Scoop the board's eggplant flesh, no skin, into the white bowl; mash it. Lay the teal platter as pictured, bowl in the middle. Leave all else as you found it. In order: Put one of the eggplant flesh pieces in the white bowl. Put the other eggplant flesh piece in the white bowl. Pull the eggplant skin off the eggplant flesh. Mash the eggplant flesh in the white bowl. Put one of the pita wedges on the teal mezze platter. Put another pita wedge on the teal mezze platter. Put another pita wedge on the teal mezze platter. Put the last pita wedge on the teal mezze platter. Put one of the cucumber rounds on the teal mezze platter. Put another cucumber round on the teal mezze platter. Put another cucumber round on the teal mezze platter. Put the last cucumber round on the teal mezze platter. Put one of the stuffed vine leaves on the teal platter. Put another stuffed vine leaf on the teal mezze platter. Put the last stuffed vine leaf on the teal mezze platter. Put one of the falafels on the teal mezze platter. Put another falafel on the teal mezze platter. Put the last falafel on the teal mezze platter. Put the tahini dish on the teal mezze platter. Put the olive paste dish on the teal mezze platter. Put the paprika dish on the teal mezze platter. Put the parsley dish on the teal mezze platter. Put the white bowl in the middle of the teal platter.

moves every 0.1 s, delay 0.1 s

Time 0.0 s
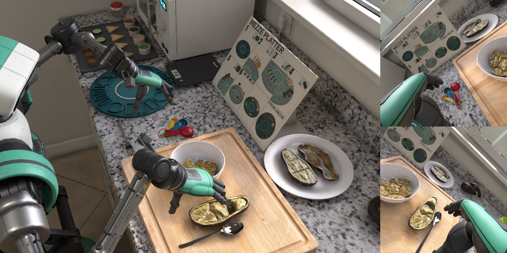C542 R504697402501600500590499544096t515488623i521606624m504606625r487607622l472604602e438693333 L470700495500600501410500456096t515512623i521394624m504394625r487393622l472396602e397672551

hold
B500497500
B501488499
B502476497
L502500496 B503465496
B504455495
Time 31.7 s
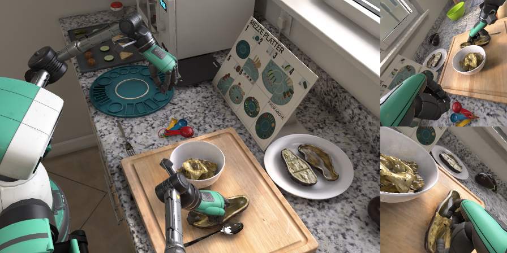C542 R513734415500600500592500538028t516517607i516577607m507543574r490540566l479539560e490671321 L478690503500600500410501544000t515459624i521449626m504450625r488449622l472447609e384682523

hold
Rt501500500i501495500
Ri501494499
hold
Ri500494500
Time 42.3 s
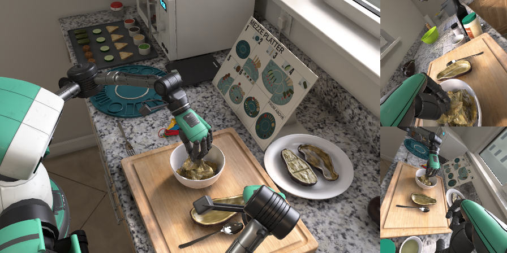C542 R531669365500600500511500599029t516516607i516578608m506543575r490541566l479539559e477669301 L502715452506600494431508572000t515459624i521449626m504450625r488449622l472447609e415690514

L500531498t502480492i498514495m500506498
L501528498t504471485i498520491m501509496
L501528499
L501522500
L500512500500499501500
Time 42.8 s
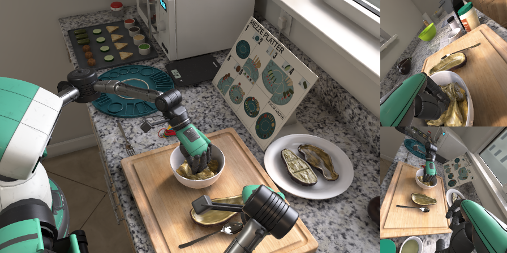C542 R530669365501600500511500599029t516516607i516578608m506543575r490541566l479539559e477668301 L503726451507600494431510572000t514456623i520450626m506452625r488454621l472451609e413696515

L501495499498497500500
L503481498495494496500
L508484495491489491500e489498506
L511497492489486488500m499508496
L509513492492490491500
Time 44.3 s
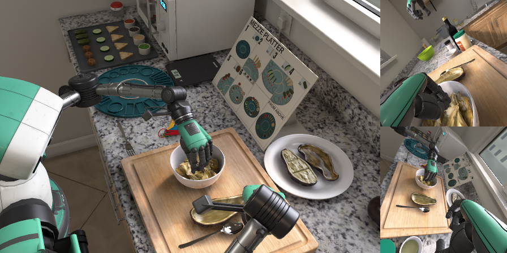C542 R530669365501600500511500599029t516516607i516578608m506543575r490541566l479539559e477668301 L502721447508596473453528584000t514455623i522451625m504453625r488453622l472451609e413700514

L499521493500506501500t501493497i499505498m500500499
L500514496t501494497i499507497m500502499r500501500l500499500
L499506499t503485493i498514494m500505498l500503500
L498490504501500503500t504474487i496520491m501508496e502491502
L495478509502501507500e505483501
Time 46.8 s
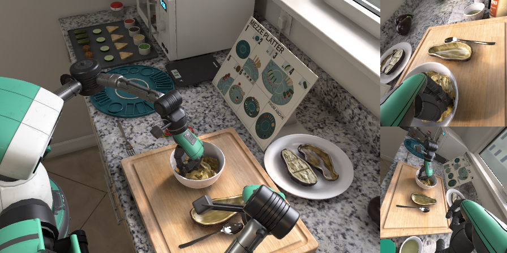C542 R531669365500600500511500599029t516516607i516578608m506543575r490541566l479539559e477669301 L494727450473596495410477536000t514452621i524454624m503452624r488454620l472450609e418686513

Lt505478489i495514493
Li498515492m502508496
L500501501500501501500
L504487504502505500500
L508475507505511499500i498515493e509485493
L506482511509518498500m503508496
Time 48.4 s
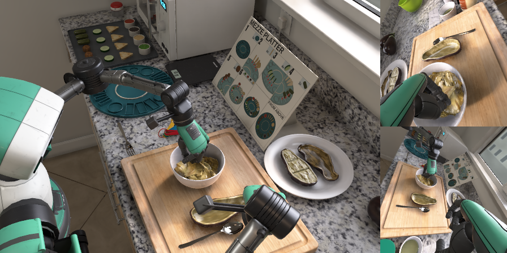C542 R531669365500600500511500599029t516516607i516578608m506543575r490541566l479539559e477669301 L497720457482596521430473566000t513451621i521454624m504451625r488453621l472451609e422683510

L504514510502521496500
L501520509501512498500t504484492i499510495m500505496r500498500
L500520508t503490495i500505498m500503498r500496500l501496500
L499514504t503487493i498509496m500506497r500501500l501500500
L500504500500499499500t504480489i495512494m501509496l500501500
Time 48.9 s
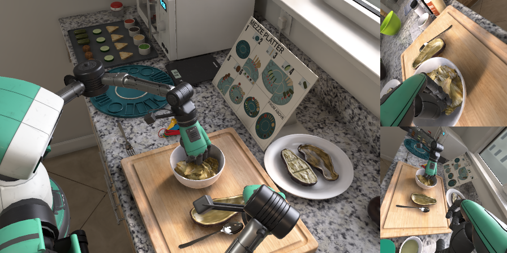C542 R531669365500600500511500599029t516516607i516578608m506543575r490541566l479539559e477668301 L499727462496596528453474584000t514450621i524455624m504451624r488452621l472450609e421686511

L503489494499495495500
L506476490497491491500
L510483491494485484500i497514493
L512501494493482480500
L510518499494488485500e484510510
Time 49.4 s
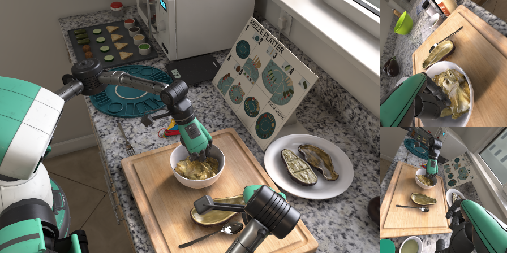C542 R531669365500600500511500599029t516516607i516578608m506543575r490541566l479539559e477668301 L502721459505597525440483578000t513449620i521455624m503451625r488453621l472451609e418686512

L506524503
L503518504499499499500
L501507501500498500500
L499491496497494499500
L498478492494488497500
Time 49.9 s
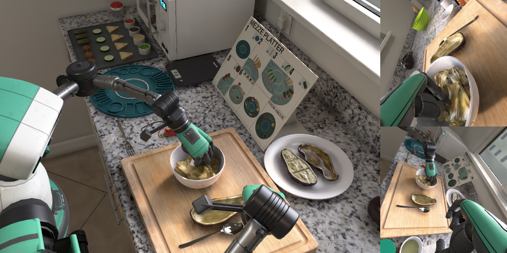C542 R530669365501600500511500599029t516516607i516578608m506543575r490541566l479539559e477669301 L506727459516596521429497571000t513450620i521456624m503451625r488453621l472451609e414689515

L501477490488477493500
L504487489483469490500
L507501490482468489500
L509510492485472491500
L509519496491482494500t504487494i498507496m502505497r500496500l500496500
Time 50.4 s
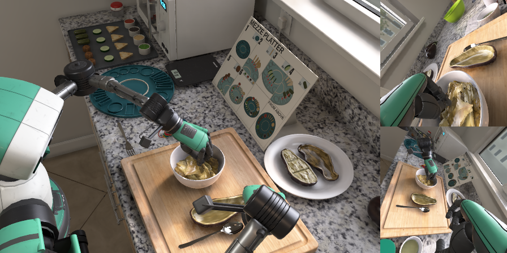C542 R530669365500600500511500599029t516516607i516578608m506543575r490541566l479539559e477669301 L507721454524597508409519536000t513449620i521455624m503451625r488453621l472451609e412690516

L508523499
L504517500t505484492i498512494m502508496r500500501l500499500e501505499
L500508501500501501500t506481490i499513494m502510496l500503500
L495492501500503504500r500503500
L489479500502507509500i498514493
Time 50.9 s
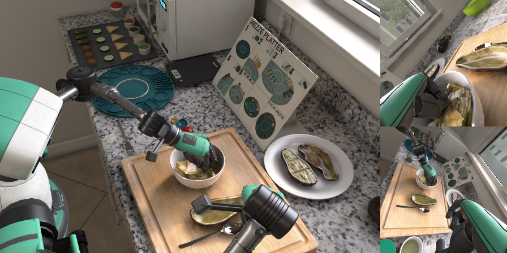C542 R530669365501600500511500599029t516516607i516578608m506543575r490541566l479539559e477669301 L510727453529596504406527520000t513449620i521455624m503449625r488452622l472449609e412694515

L484478501504515517500m501511495
L481486502505523524500
L482501502504522522500
L487513501502516516500i497513493
L493523502501508509500t502494497i499503498m500504497r500496500l500496500
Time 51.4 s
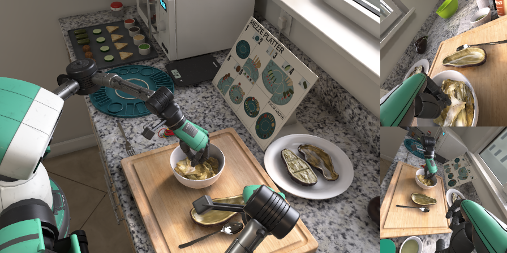C542 R530669365500600500511500599029t516516607i516578608m506543575r490541566l479539559e477669301 L502721453501600505411499545000t514450621i522455624m504450626r488453621l472451609e415687515

L497524502t501499499i499500500m500502498
L498516502i499503499m500504498r500501500l500499500
L498507501500501500500t503491496i499508497m501507498l500502500
L501492498498504499500t505480489i498513493m501510496r500503500
L503479496495507497500t505480490e499495501
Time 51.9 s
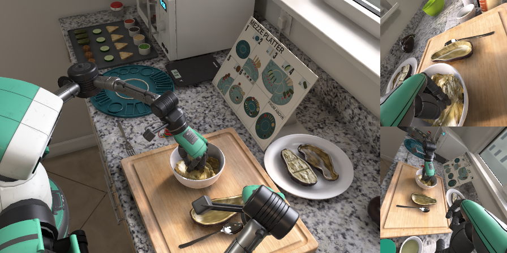C542 R530669365501600500511500599029t516516607i516578608m506543575r490541566l479539559e477669301 L500727454495600506415493552000t513450621i522455624m504450625r488452622l472449609e415690514

L503479496495506496500i496512494
hold
Lt506482490i498514493
hold
L501499500499501500500t503502501i500499500m502501499r500496500l500496500
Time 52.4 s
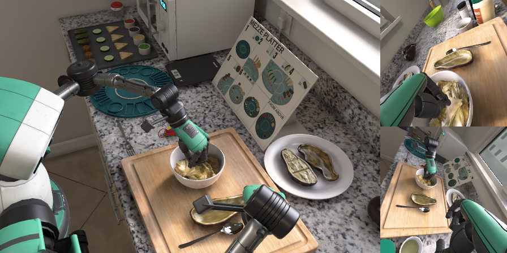C542 R530669365500600500511500599029t516516607i516578608m506543575r490541566l479539559e477669301 L501721452499600502418498558000t512448620i521455624m502451625r488453621l472451609e415688515

L503497496492511493500t502505501i501497501m502500499
L506495491483522486500t501508502i501495501
L507501489481525484500t500507501i502497501m501501499
L508509488483521485500
L508518489489513491500t499506501i502496502m500501500
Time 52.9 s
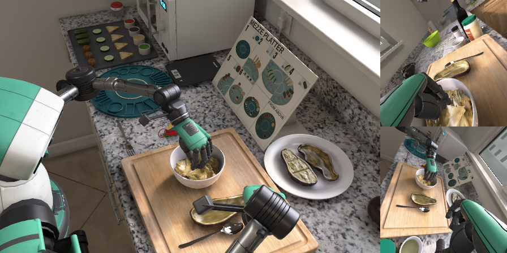C542 R530669365500600500511500599029t516516607i516578608m506543575r490541566l479539559e477669301 L503720449512598483436521574000t513450620i522454624m503449625r488449621l472447609e412696515

L507522491495505496500t498506501
L503516494t498506501i502495502
L500506498500501500500t499497499i500503499m501505499r500504500l500504500
L495491504500505503500t501486494i499508496m501507498e502493500
L490477508500510507500t503480490i498512494m501509496
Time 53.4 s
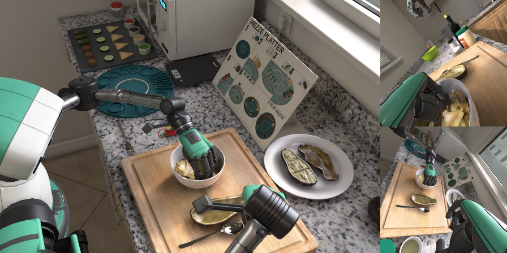C542 R530669365501600500511500599029t516516607i516578608m506543575r490541566l479539559e477669301 L506726445518594472448534578000t514451619i523455624m503451624r488450621l472447609e412704514

L486481506499517511500t503481490i496510495
L483497500499523514500t503483491
L487514495499518510500t505484492i500513494
L494521493500508505500
L497517494t505491497i503505497m503507496r500496500l500496500
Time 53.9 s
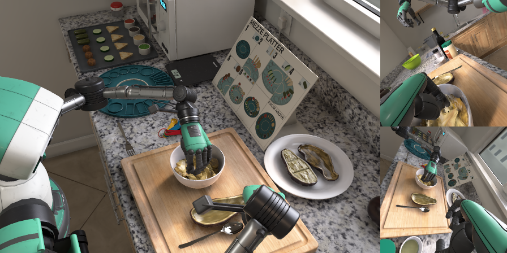C542 R531669365500600500511500599029t516516607i516578608m506543575r490541566l479539559e477668301 L499723446495595468466528590000t511446618i518457623m501449626r488453621l472451609e419702510

L499506498t505493498i501507497m503508497r500499500l501500500
L499491504502497503500t505485492i499512493m503510495r499499501
L500477509504493506500t504485492i496509495
L498475510509485511500i495510495l500501500e499474507
L495485507514478517500i498511494m503509495e498470507
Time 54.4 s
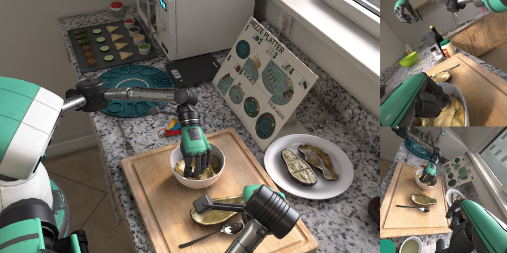C542 R531669365500600500511500599029t516516607i516578608m506543575r490541566l479539559e477669301 L498722446491595470462524589000t512445618i521457623m502451626r487453622l473450609e419701510

L492500504514477518500i499512494
L492510501512481514500
L492518499507488508500t503495499i499503498m502504497r500496500l500496500
L493521497503495503500t501507505i500497500m501501499
L495515498t501510506i501496500m501501499l500497500
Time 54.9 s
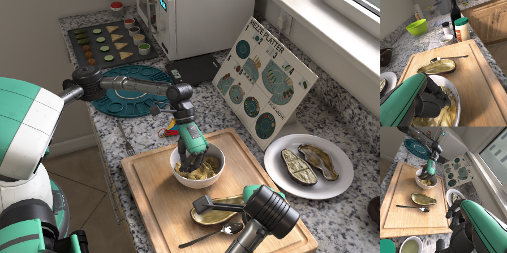C542 R531669365500600500511500599029t516516607i516578608m506543575r490541566l479539559e477669301 L494723448475595483432495573000t513445619i521456623m503450626r487452622l473450609e418692513

L498505499t501508504i500501498m501505498r500502500l500503500
L502491503503498501500t502497498i499508496m501508496r500502501
L506478506506494502500t504488491i498513494m501511494
L507477508514485503500t504486491i497512495
L503487508521477504500t504487492m502510495
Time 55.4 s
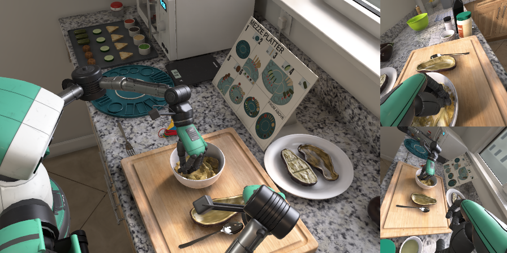C542 R531669365500600500511500599029t516516607i516578608m506543575r490541566l479539559e477669301 L494722449474596487429490569000t514444619i522457622m503450626r487453622l472451609e418690512

L498501507522477504500t506487492i499512495e505473495
L496511506519481503500
L494519505511489501500t504503502i501500499m502502498r500496500l500496500
L493522503505496500500t502510505i501497499m502500499
L495516502501499500500t502512506i501495499
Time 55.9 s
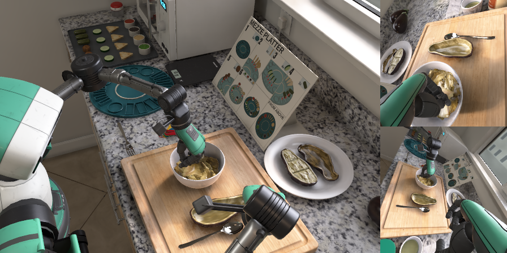C542 R531669365500600500511500599029t516516607i516578608m506543575r490541566l479539559e477669301 L493725454469595507412469535000t513444619i521456623m502450626r487451621l473449609e420682511

L498505501500501500500t501508505i500501499m501504499r500503500l500503500
L503490500500506500500t502497499i499507497m501507497
L508477501501512500500t504488492i498513495m502510495r500503500
L510477505502524499500t504486491m502511495
L507487508503535498500m502510495
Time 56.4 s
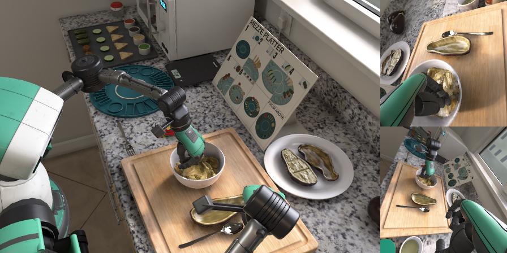C542 R531669365500600500511500599029t516516607i516578608m506543575r490541566l479539559e477669301 L494722455470595510415468541000t514443619i522456622m503450626r487453621l472451609e421681510

L503501511503537498500t505487492i498512495e503503498
L500510512503532498500t504500500i501502498m503503497r500496500l500498500e501505500
L498518512502519499500t503506503i501499499m502501498l500496500e497508503
L497522510t501509506i501496499m502500499e496510504
L497516506500501500500t500509505i501497500
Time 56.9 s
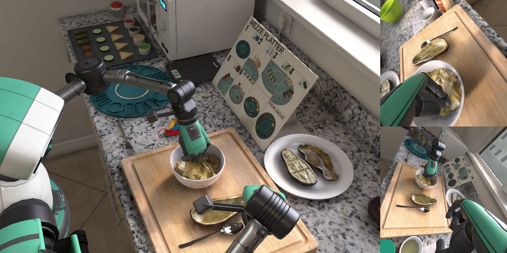C542 R531669365500600500511500599029t516516607i516578608m506543575r490541566l479539559e477669301 L496723460482594528446467578000t514444619i522456622m503450625r487450621l473450609e423683509

L499506501t500512505i500499501m501504500r500504500l500501500
L504488496500501496500t501503500i499506499m501506499l500503500
L509475493501501493500t502492494i498511496m501509496
L508476493501501494500t504485490i497514494m501510495l500502500
hold
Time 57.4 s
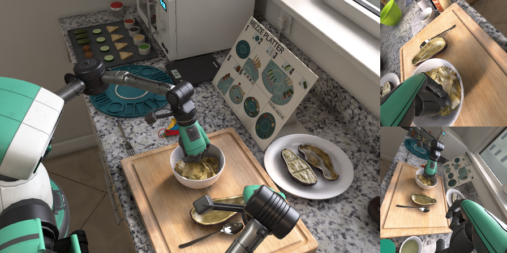C542 R531669365500600500511500599029t516516607i516578608m506543575r490541566l479539559e477669301 L498722461488595529446469579000t513445620i521455623m503452626r487453621l472450609e422683510

Lm503509495
Lt505498499i501503499m502502497r500496500l500499500
L500500501500500499500t504499500i500501500m502501498l500496500
L505504502500501493500m502501498
L511510504501502484500i500503497
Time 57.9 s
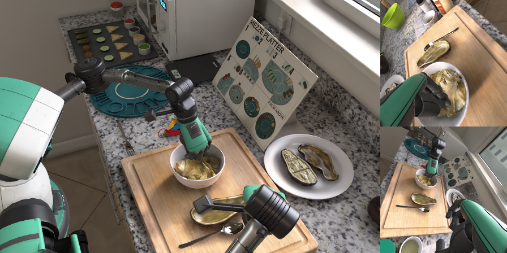C542 R531669365500600500511500599029t516516607i516578608m506543575r490541566l479539559e477669301 L498720460490595530446470579000t513445619i521455624m503452625r487451621l472450609e423682509

L511517507502502484500t502504503i500501498m501501499
L506522509t501508504i501499499m501500500e489508508
L502518506t499511504i501496501m500499500
L501509503t500510503i501502500m500503500r500504500l500504500
L500494497499499499500t501499498i499507498m500506498
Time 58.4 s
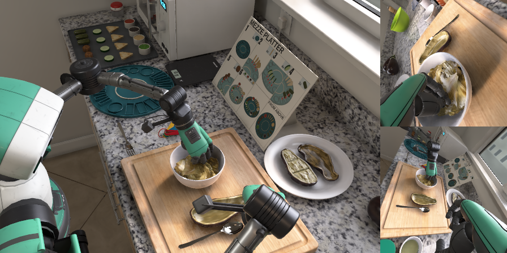C542 R530669365500600500511500599029t516516607i516578608m506543575r490541566l479539559e477669301 L503727463508595532443478579000t514444620i522454622m504451625r487450621l472447609e418685513

L500480492497496497500t503488493i498511496m501509497r500503500
L503476488492489490500t504484491i497512495m501508496
L507484487487481483500i498512494
L509499491486480482500t506485492i500513493m503508495
L510511495488485486500t507485492
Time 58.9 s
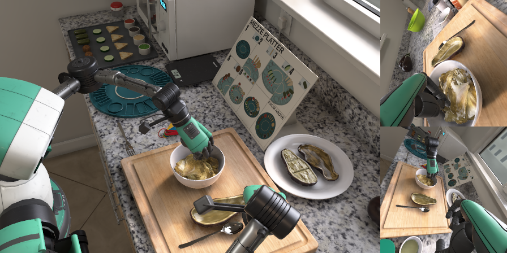C542 R531669365500600500511500599029t516516607i516578608m506543575r490541566l479539559e477669301 L505720458516596524430494571000t512445619i519456623m502452626r487453621l472451609e415685514

L509519499493491492500t504501501i502500499m502500498r500496500l500496500
L508522502497497496500t502505504i501497500m500500499
L505517502t500508505i501495500m500499500
L501509501500500500500t501503502i500502498m500504499r500503500l500503500
L498496499498498501500t503493496i498509496m501508497e499495501
